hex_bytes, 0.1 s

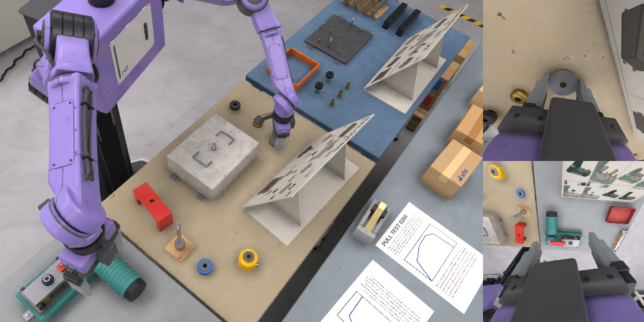R -204 810 301, 0 100 0, -40 0 -92, 94. L 233 1240 956, 0 100 0, 11 0 -99, 54. Base. Camera 1237, 7 82 56, 100 -8 0

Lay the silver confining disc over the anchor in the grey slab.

8008008008008008000007D18077568017FE7F3879800800800
